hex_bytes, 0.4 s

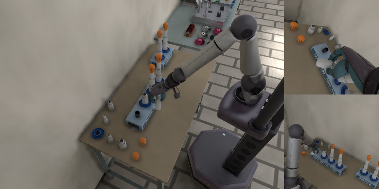R 38 935 734, -1 99 12, -100 0 -7, 27, tips 16 24 124, 24 66 126, 6 67 125, -10 43 56, -22 42 51. Base. Camera 1884, -4 77 64, 100 6 0

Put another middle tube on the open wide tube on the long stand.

6F28AA74B74D5CD55FDDE800800800800800800800800800800800800800800800800800800
